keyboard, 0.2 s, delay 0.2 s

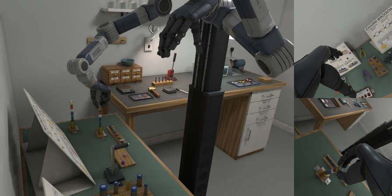R -203 453 1050, 0 100 0, 67 0 74, 12, tips 15 33 124, 24 59 126, 6 61 125, -10 40 66, -21 39 60. L 93 103 616, 0 100 0, 88 0 47, 96, tips 15 12 123, 21 -106 124, 4 -106 125, -13 -107 122, -28 -104 102. Base. Camera 617, 2 36 93, 100 -5 0

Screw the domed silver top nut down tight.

R> x12 thumb 0 1 0 index 0 -2 0 middle 0 -4 -1
